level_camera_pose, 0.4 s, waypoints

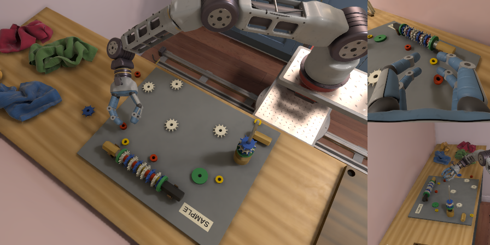R -230 777 431, 7 42 -91, -100 0 -8, 33, tips 18 -24 146, 18 24 146, -18 25 147, -18 -24 147. Base. Camera 853, -3 88 47, 100 4 0
R443694358507542409400500492033t500500500i500500500m500500500r500500500 B500500500

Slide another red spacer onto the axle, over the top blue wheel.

R437696359504542409400499496033i500501500
